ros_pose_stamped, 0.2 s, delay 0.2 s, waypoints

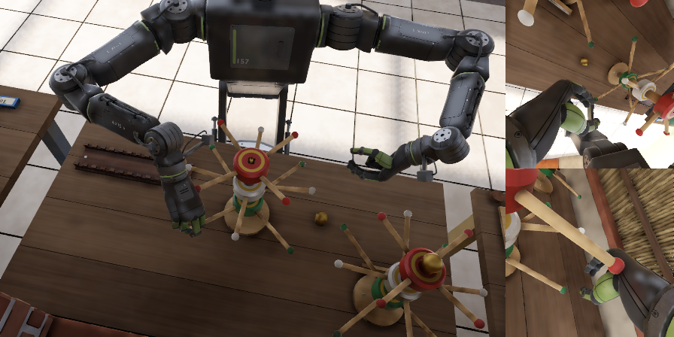R 528 -163 223, 12 -15 -98, 81 58 1, 30, tips 15 24 125, 23 69 126, 7 69 125, -10 40 66, -21 39 59. L 362 248 276, -45 -87 -21, -27 -10 96, 30, tips 15 -24 125, 23 -69 125, 6 -69 125, -10 -40 66, -22 -39 59. Base. Camera 893 -44 1073, -52 3 -85, -2 100 5
right_pose: {position: {x: 0.5282, y: -0.1631, z: 0.2229}, orientation: {x: 0.454, y: 0.885, z: -0.040, w: 0.091}}
right_gripper: {position: 0.0302}
right_thumb: {thumb_x: 0.0153, thumb_y: 0.0241, thumb_z: 0.1245}
right_index: {index_x: 0.0233, index_y: 0.0693, index_z: 0.1257}
right_middle: {middle_x: 0.0067, middle_y: 0.0693, middle_z: 0.1251}
right_ring: {ring_x: -0.0098, ring_y: 0.0403, ring_z: 0.0660}
right_little: {little_x: -0.0215, little_y: 0.0392, little_z: 0.0594}
left_pose: {position: {x: 0.3622, y: 0.2482, z: 0.2764}, orientation: {x: 0.735, y: -0.256, z: -0.089, w: 0.621}}
left_gripper: {position: 0.0303}
left_thumb: {thumb_x: 0.0153, thumb_y: -0.0241, thumb_z: 0.1247}
left_index: {index_x: 0.0233, index_y: -0.0693, index_z: 0.1252}
left_middle: {middle_x: 0.0065, middle_y: -0.0695, middle_z: 0.1253}
left_ring: {ring_x: -0.0096, ring_y: -0.0403, ring_z: 0.0658}
left_little: {little_x: -0.0216, little_y: -0.0389, little_z: 0.0594}
base: {forward: 0.0000, left: 0.0000, turn_left: 0.000}

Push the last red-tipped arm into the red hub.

right_pose: {position: {x: 0.5176, y: -0.1454, z: 0.2186}, orientation: {x: 0.448, y: 0.887, z: -0.046, w: 0.098}}
right_gripper: {position: 0.0299}
right_thumb: {thumb_x: 0.0154, thumb_y: 0.0245, thumb_z: 0.1246}
right_middle: {middle_x: 0.0067, middle_y: 0.0688, middle_z: 0.1251}
right_ring: {ring_x: -0.0098, ring_y: 0.0403, ring_z: 0.0658}
right_little: {little_x: -0.0213, little_y: 0.0393, little_z: 0.0595}
left_pose: {position: {x: 0.3622, y: 0.2487, z: 0.2763}, orientation: {x: 0.735, y: -0.257, z: -0.094, w: 0.621}}
left_gripper: {position: 0.0295}
left_thumb: {thumb_x: 0.0154, thumb_y: -0.0242, thumb_z: 0.1247}
left_index: {index_x: 0.0236, index_y: -0.0691, index_z: 0.1256}
left_middle: {middle_x: 0.0064, middle_y: -0.0693, middle_z: 0.1254}
left_ring: {ring_x: -0.0097, ring_y: -0.0403, ring_z: 0.0662}
left_little: {little_x: -0.0211, little_y: -0.0392, little_z: 0.0586}
base: {forward: -0.0001, left: 0.0002, turn_left: 0.000}
